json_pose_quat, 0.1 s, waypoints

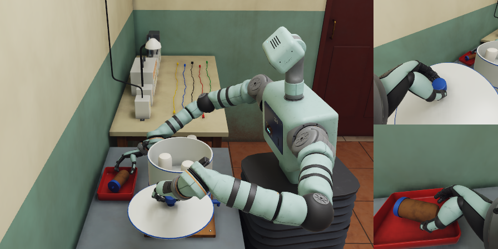R 655 -308 53, 37 64 -67, 84 -55 -6, 65, tips 14 1 104, 18 80 105, 3 77 105. L 517 304 367, -18 -47 -86, -93 36 0, 27, tips 13 -18 104, 17 -57 105, 3 -58 105. Base. Camera 615 1195 1081, -14 -87 -47, -99 16 0
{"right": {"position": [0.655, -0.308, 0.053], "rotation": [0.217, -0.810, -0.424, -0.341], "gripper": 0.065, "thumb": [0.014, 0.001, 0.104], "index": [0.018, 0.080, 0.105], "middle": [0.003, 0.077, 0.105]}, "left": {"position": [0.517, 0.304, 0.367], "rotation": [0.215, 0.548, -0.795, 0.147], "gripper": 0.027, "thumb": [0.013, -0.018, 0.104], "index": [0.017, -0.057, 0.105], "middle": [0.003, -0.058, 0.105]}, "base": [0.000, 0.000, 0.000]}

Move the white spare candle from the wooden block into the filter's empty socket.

{"right": {"position": [0.631, -0.329, 0.114], "rotation": [0.242, -0.881, -0.299, -0.276], "gripper": 0.069, "thumb": [0.013, -0.001, 0.104], "middle": [0.004, 0.080, 0.105]}, "left": {"position": [0.517, 0.304, 0.368], "rotation": [0.215, 0.548, -0.794, 0.150], "gripper": 0.012, "thumb": [0.014, -0.034, 0.100], "index": [0.017, -0.046, 0.102], "middle": [0.004, -0.054, 0.103]}, "base": [0.001, 0.000, 0.000]}
